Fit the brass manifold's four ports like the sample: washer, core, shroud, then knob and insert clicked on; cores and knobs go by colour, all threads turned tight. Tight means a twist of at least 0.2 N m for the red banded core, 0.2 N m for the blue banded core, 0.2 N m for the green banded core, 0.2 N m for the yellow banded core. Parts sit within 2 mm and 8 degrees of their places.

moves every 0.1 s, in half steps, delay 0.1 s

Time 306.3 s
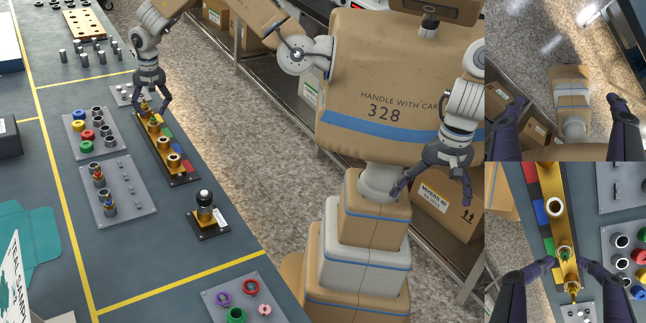C539 R439683534499600500403499476034t500475646i500525646e486575530 L605658423500600500401500516126t500575646i500426647e657580416

R489474418500420500500
R486482396500402500500
R483492383500396500500
R484496377500394500500e477500415
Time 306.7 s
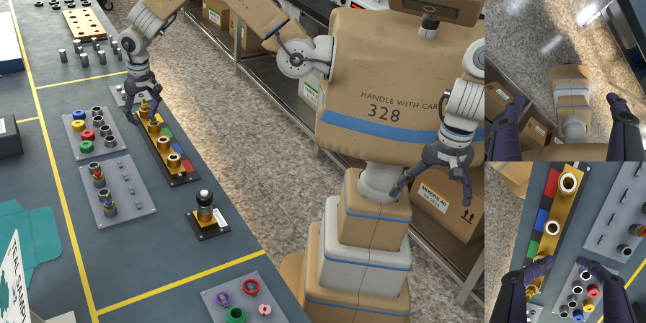C539 R435678512499600501445500417034t500475646i500525646e483571514 L605658422500600500401500515126t500575646i500426647e657580416

R484498377500394500500
R484502377500394500500
R484504377500396500500
R484506380499396498500
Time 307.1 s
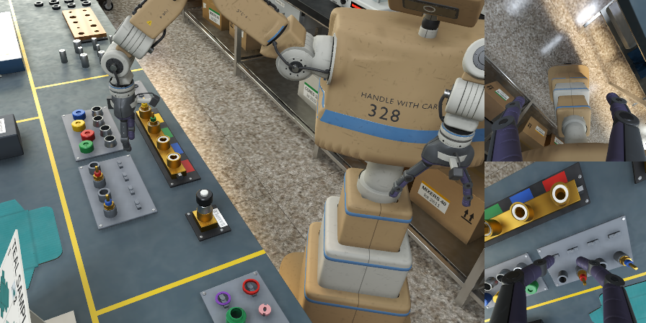C539 R431679484500600501523501403034t500475646i500525646e479573495 L605658422500600500401500516126t500575646i500426647e657580416

R485510382497396500500e489536411
R486512386498396501500
R488512400498396501500
R490510423498400501500
